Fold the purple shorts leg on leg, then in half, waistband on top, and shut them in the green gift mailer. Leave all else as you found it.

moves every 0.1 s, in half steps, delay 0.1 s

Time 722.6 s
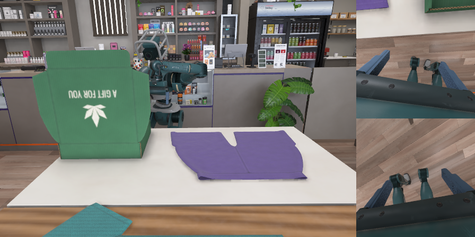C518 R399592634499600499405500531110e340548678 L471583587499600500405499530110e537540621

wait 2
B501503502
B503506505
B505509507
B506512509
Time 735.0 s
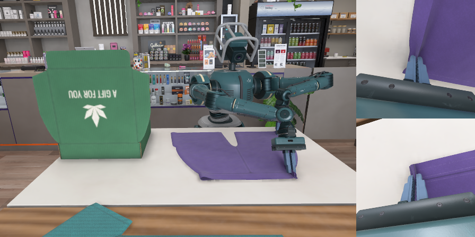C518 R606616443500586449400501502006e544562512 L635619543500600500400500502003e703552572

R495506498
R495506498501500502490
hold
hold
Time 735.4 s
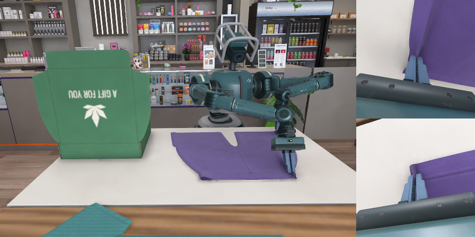C518 R605616443500586449400500501005e543562512 L634619543500600500400500502003e703552572

R496498497 L497490499
R496490497 L496476500
R496484497 L493466499
R497482499 L491464500
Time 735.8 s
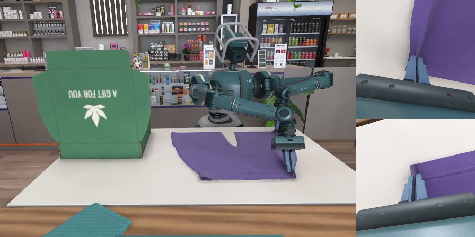C518 R605615443499586450400500502005e543562512 L634615543500600500400500502003e702551572

R497482499 L488464499
R496482500 L484462499
R493482499 L479460500e484470490
R493482499 L475460500
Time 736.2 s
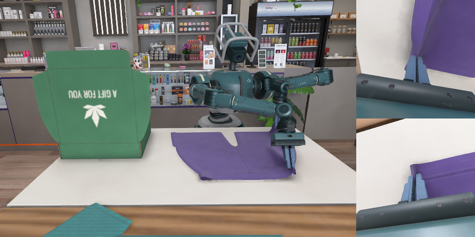C518 R604611443499586450400500502005e542560512 L631607543500600500400500502003e701547571

R493484499 L469458501
R491484500 L464456501
R489484501 L460456501
R489484501 L455454501
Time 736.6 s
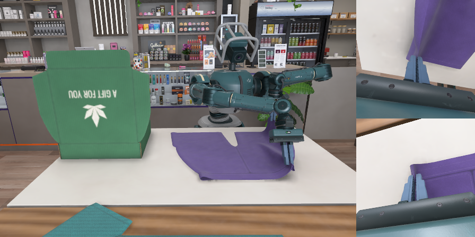C518 R602607443499586450400500502005e540558511 L623597543500600500400500502003e696540568

R488484502 L450452499
R487484500 L447450498
R484484499 L444450500
R485486501 L445452502
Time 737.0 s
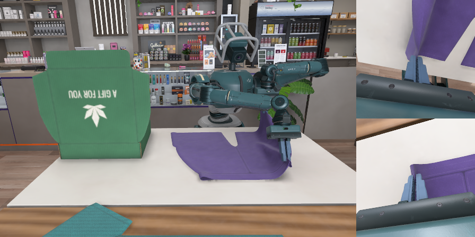C518 R599604444499586450400500502005e537556511 L612586543500600501400500502003e686533562

R491492500 L462468502
hold
hold
hold
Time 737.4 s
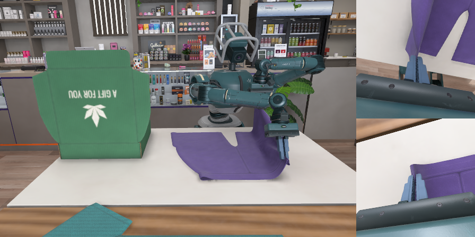C518 R598602444499586450400500502005e535555511 L606581543500600501400500502003e679529559

R498500501
hold
hold
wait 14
B499498500
